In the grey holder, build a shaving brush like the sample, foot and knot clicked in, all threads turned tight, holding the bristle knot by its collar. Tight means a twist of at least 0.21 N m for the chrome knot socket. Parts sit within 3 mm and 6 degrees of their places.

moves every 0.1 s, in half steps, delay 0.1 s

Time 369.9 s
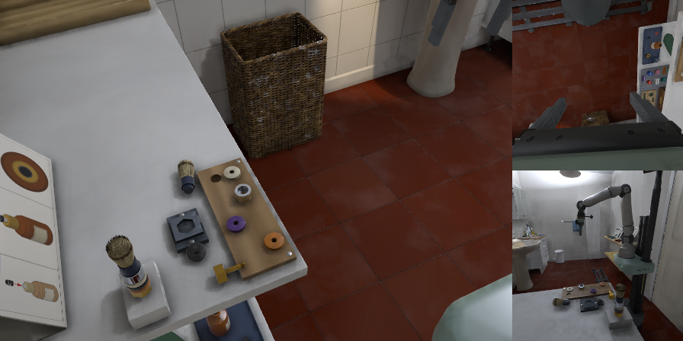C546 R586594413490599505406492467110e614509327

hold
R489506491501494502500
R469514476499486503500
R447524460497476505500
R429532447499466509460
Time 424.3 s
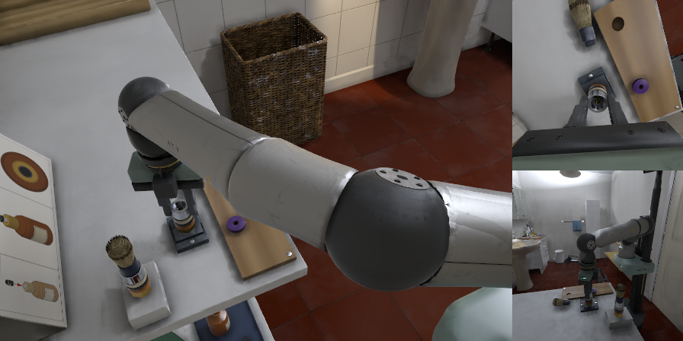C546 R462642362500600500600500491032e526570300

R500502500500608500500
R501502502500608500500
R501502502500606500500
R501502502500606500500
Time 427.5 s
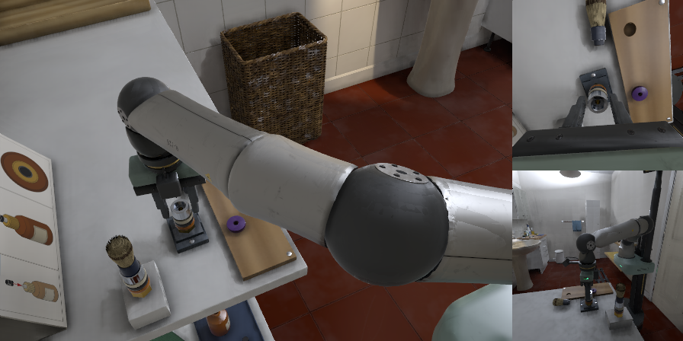C546 R462642362500600500596500529041e526570301

R500500500500392500500
R501500502500392500500
R500500500500394500500
R499498498500394500500
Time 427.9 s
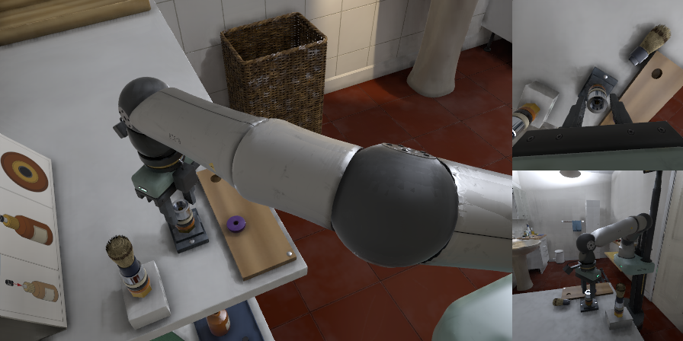C546 R462642362500600500543500590041e528566303

R500500500500394500500
R501500502500394500500
R500500500500392500500
R499498498498392501500e507484515
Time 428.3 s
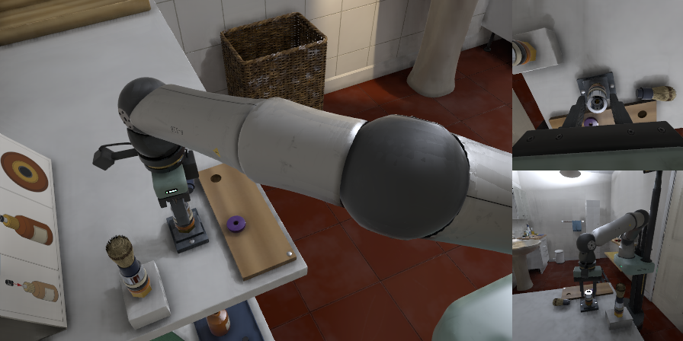C546 R462642362500600500463500593041e529562306

R500500500498394501500
R500500500500394500500
R500500500500394500500
R500500500500392500500
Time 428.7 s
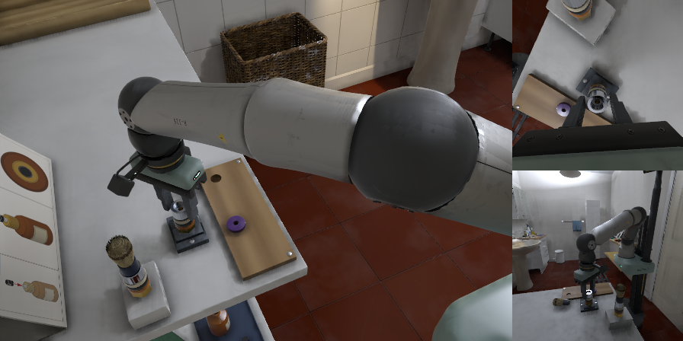C546 R462642362500600500406500535041e531558310

R500500500501392502500
R500500500500408500500
R500498500500432500500
R500500500500458500460
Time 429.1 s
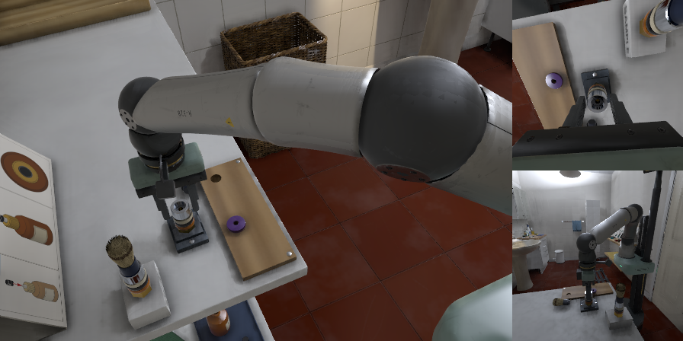C546 R462642362500600500407500462041e533554315

R500500500500482500500
hold
R500500500
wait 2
R500500500500522500500
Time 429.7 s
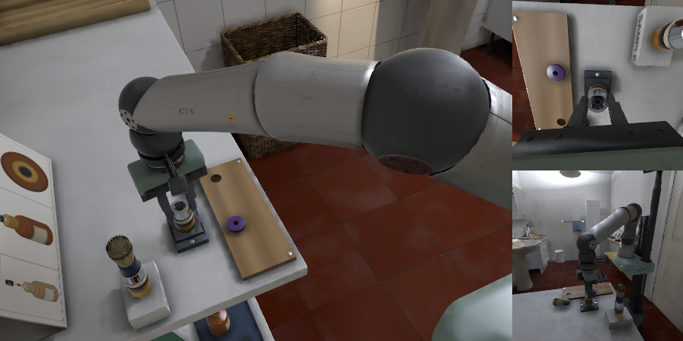C546 R462642362500600500413500450032e534553316

R500502500500546500500
R500502500500574500500
R500502500500596500500
R500502500500604500500e488522475
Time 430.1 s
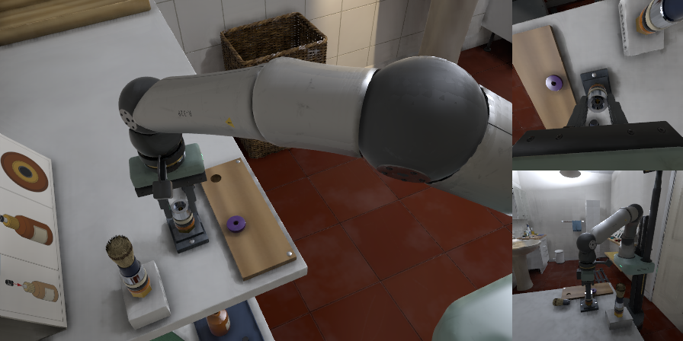C546 R462642362500600500402500482032e533554314

R500502500500606500500
R500502500500608500500
R500502500500608500500
R500502500500606500500
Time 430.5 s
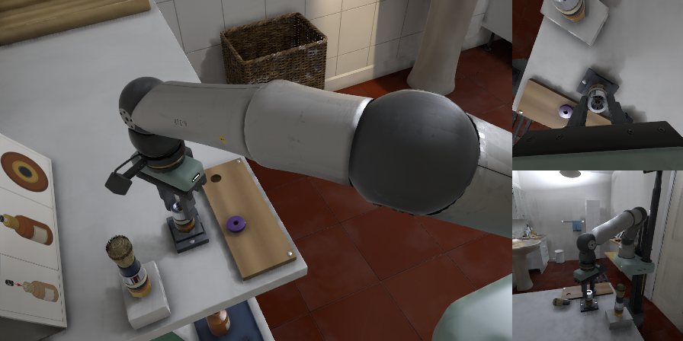C546 R462642362500600500420500560032e531559309

R500502500499606498500
R500502500499608498500
R500502500500608500500
R500502500500606500500
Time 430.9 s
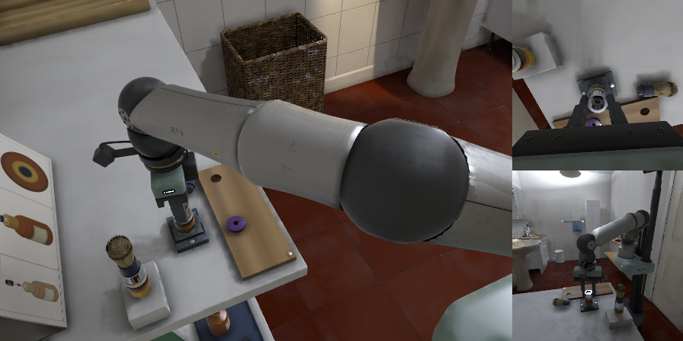C546 R462642362500600500500500600032e529564304

R500502500500606500500
R500502500500608500500e491524484
R500502500500608500500
R500502500500606500500
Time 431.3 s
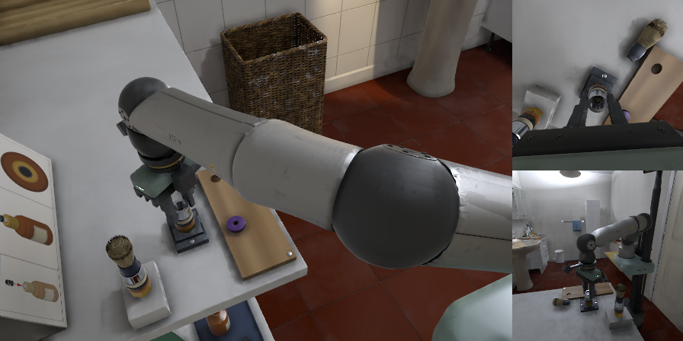C546 R462642362500600500566500575032e527567302

R500502500500606500500
R500502500500608500500
R500504500500608500500
R500504500500606500500
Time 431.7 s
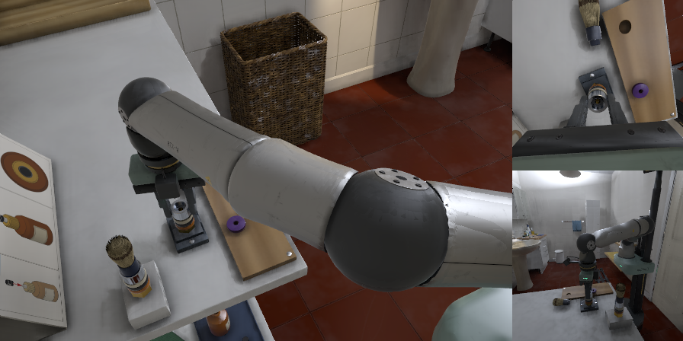C546 R462642362500600500600500501032e526571300

R500504500500606500500e493524492
R500504500500608500500
R500504500500608500500
R500504500500606500500
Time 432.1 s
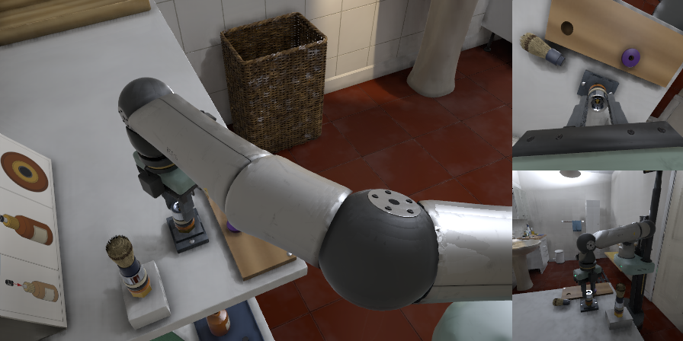C546 R462642362500600500569500427032e525575298

R500504500500606500500
R500504500500608500500
R500504500500604500500
R500504500500582500500
